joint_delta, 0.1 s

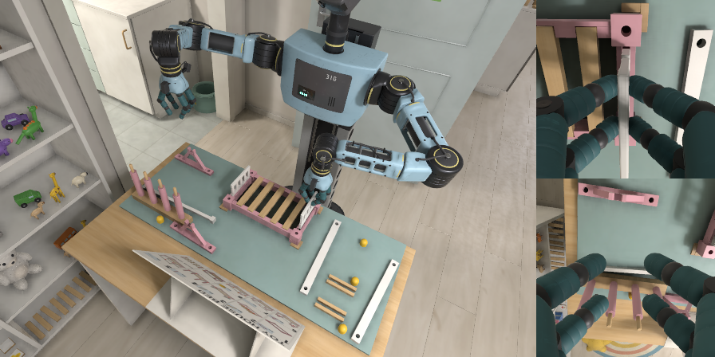R joints 103 74 -81 107 100 -109 -64, 423 -355 318, 1 0 -100, -15 99 0, 27, tips 19 -22 131, 19 21 131, -19 21 131, -19 -22 131. L joints 75 49 -86 126 78 -90 -13, 366 133 132, 1 0 -100, 0 100 0, 1, tips 19 7 129, 19 -10 130, -19 -10 130, -19 7 130. Torso joints 698. Base. Camera 1044 308 961, -60 -31 -74, -50 86 5

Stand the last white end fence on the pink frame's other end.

R500500500500500500500499t500501500i500500500m500499500r500501500 L491509496503488516490499t500473482i500542464m500542463r500461464 B500500500
